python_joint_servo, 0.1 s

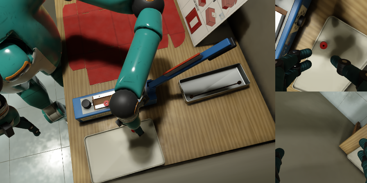R joints 121 41 -83 110 101 -107 -18, 391 -91 282, 20 -43 -88, -27 84 -48, 126, tips 0 -75 146, 12 74 147, -12 74 147. L joints 77 59 -64 97 -96 88 59, 490 213 103, 0 0 -100, 100 8 0, 32, tips 0 25 146, 12 -24 146, -12 -24 146. Torso joints 474. Base. Camera 643 172 829, -30 17 -94, 58 81 -5
right.servo_j([2.106, 0.716, -1.452, 1.925, 1.765, -1.861, -0.306])
right.gripper.move(0.126)
right.move_thumb(0.000, -0.075, 0.146)
right.move_index(0.012, 0.074, 0.147)
right.move_middle(-0.012, 0.074, 0.147)
left.servo_j([1.351, 1.023, -1.118, 1.690, -1.672, 1.539, 1.022])
left.gripper.move(0.032)
left.move_thumb(0.000, 0.025, 0.146)
left.move_index(0.012, -0.024, 0.146)
left.move_middle(-0.012, -0.024, 0.146)
torso.move(0.474)
base.move(0.000, 0.000, 0.000)

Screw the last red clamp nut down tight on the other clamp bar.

left.servo_j([1.321, 1.004, -1.110, 1.667, -1.702, 1.528, 1.435])
left.move_thumb(0.000, 0.025, 0.145)
left.move_middle(-0.012, -0.023, 0.146)
